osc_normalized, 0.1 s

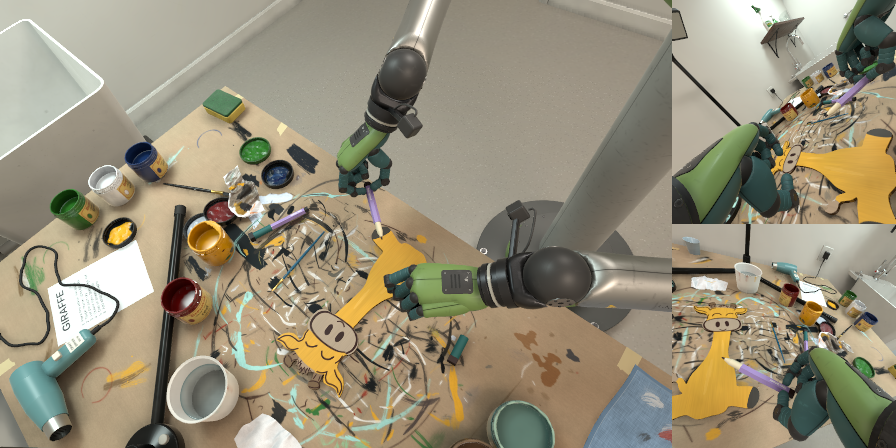R 636 62 863, -10 26 -96, 99 1 -10, 1, tips 18 35 106, 18 58 107, 7 45 64, -10 43 57, -22 42 51. L 621 272 861, 40 -14 -91, -88 23 -42, 16, tips 17 -26 106, 17 -70 108, 6 -43 74, -10 -41 63, -22 -39 58. Camera 686 489 1492, 3 -52 -86, -97 19 -15

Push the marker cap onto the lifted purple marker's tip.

[0.000, 0.000, 0.000, 0.000, 0.000, 0.000, 1.00, 0.000, 0.000, 0.000, 0.000, 0.000, 0.000, 0.000, 0.000, 0.000, 0.000, 0.000, 0.000, 0.000, 0.000, 0.000, -0.050, 0.084, -0.003, 0.025, 0.116, -0.145, 0.65, 0.000, 0.000, 0.000, 0.000, 0.001, -0.006, 0.000, 0.000, 0.000, 0.000, 0.000, 0.006, 0.002, 0.000, 0.006]
